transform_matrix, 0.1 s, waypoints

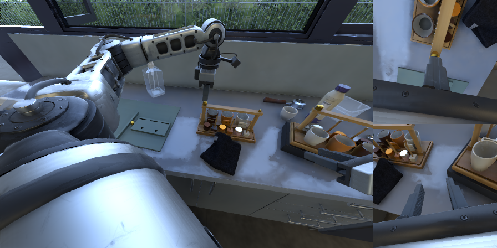R 502 -53 124, 40 71 -58, 87 -49 0, 41. L 437 323 165, 1 0 -100, -82 -58 -1, 0. Base. Head 48 45. Camera 95 60 439, 48 52 -71, 74 -67 0
right matrix: 0.278 0.874 0.398 0.502 0.504 -0.486 0.715 -0.053 0.818 0.001 -0.575 0.124; gripper: 0.041
left matrix: 0.577 -0.817 0.011 0.437 -0.817 -0.577 -0.004 0.323 0.009 -0.006 -1.000 0.165; gripper: 0.000
base: 0.000 0.000 0.000
head: 0.831 0.785

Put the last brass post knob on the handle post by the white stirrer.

right matrix: 0.278 0.874 0.398 0.502 0.501 -0.485 0.717 -0.053 0.820 0.000 -0.573 0.124
left matrix: 0.577 -0.817 0.000 0.429 -0.817 -0.577 0.004 0.329 -0.003 -0.003 -1.000 0.175
head: 0.825 0.781
